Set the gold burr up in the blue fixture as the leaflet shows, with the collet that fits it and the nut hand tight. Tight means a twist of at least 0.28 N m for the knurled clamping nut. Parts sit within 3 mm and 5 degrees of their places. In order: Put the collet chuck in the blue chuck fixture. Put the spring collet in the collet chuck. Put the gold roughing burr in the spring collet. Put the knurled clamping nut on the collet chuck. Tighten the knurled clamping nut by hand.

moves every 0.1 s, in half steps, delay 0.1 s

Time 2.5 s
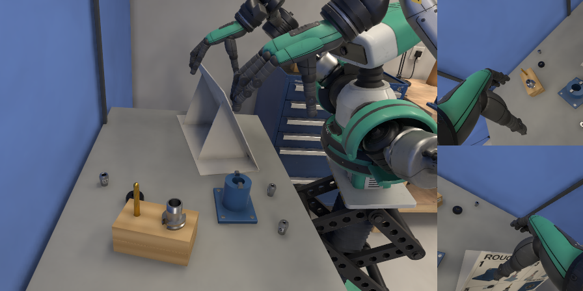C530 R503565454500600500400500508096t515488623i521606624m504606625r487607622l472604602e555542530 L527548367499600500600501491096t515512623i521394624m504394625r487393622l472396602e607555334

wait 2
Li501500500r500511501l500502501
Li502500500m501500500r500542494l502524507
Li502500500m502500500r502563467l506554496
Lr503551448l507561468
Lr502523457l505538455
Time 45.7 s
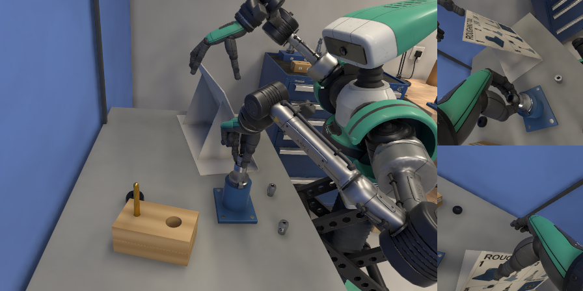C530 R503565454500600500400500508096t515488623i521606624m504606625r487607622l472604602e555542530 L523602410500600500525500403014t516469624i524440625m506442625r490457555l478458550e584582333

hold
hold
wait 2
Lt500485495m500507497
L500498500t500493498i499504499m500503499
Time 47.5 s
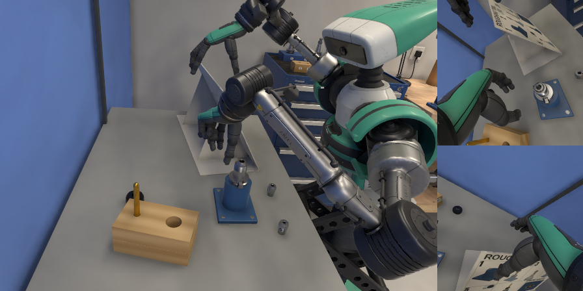C530 R503565454500600500400500508096t515488623i521606624m504606625r487607622l472604602e555542530 L508593401501600500540500409046t515484624i524423626m506423626r490459562l478460556e576585336

L412502447498476501500r500500502
L414502448498476501500r500500502l501500502
L414498448498478501500
L414496448498478501500
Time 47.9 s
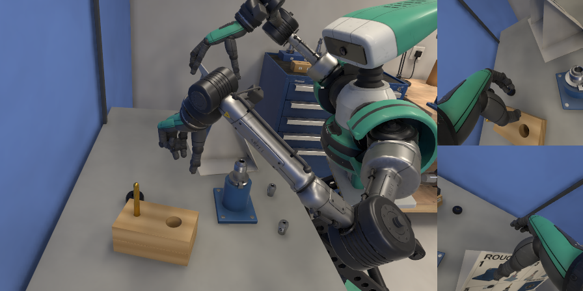C530 R503565454500600500400500508096t515488623i521606624m504606625r487607622l472604602e555542530 L489593389501600500555500417046t515484624i524423626m506423626r490459565l479461559e567587340

L414496450498478501500e457488531
L419496453500478502500
L437494462499482504500
L457496473497488503500
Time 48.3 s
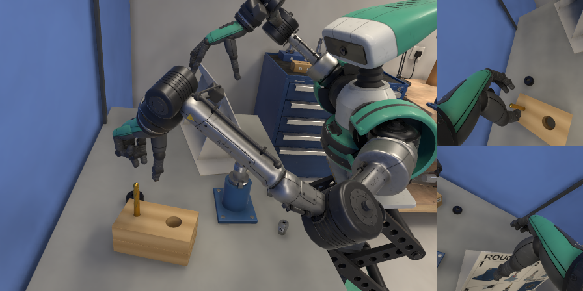C530 R503565454500600500400500508096t515488623i521606624m504606625r487607622l472604602e555542530 L472592378501600501568500427046t515484624i524423626m506423626r490459566l479461559e558585347

L479496486
hold
L500498500
hold
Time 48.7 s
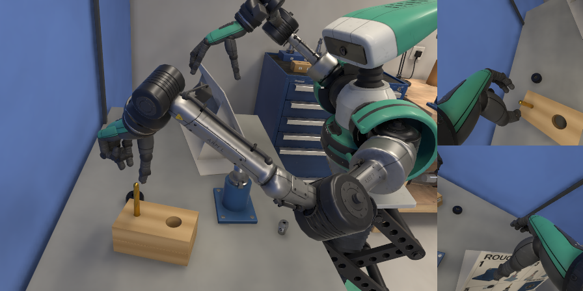C530 R503565454500600500400500508096t515488623i521606624m504606625r487607622l472604602e555542530 L468592376500600500570500429046t515484624i524423626m506423626r490459566l479461559e554584350

L500502500t500497501i499504500m500503500
L502518499t500495501i499506500m500506500
L504538499t500495500i500506500
L504558499t500494500i500506500m500506500
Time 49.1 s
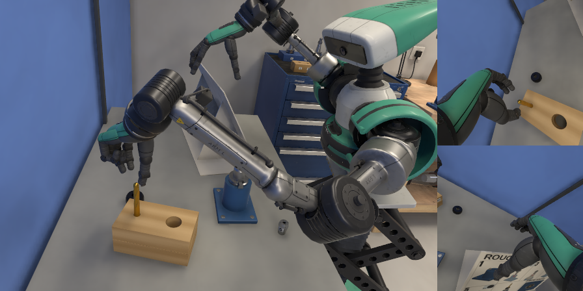C530 R503565454500600500400500508096t515488623i521606624m504606625r487607622l472604602e555542530 L468594376500600500570500429038t515480625i523427626m506427626r490459566l479461559e555585349

L502568499t500497500i500502500m500502500
L502564499t500494499i500503499m500503499
L502548499t500497500i500502500m500502500
L502526500t500495499i500503499m500503499
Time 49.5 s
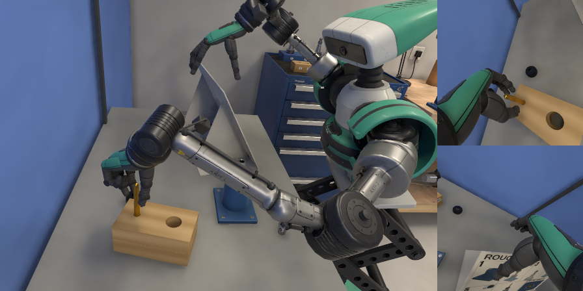C530 R503566454500600500400500508096t515488623i521606624m504606625r487607622l472604602e555542530 L468608375500600499570500429028t515475624i524432625m506431625r490459566l479461559e559590347

Lt501491498i499505499m500505499r500500498l500500498
Lt500501500i500499500m500501500r500500501l500501500
Li500498501m500499501l500500501
Lt499502501i501500501m500501501l500500501
